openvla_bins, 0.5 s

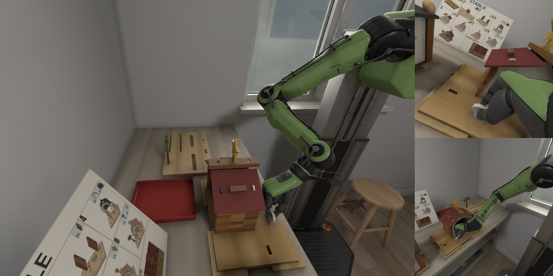R 198 230 565, -10 94 34, -99 -6 -12, 0, tips 15 38 124, 16 57 126, 7 44 67, -10 42 59. Base. Camera 536, 4 -87 -50

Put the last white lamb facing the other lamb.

127 129 131 116 130 123 0 128 128 128 128 128 128 128 128 128 128 128 128 128 128 128
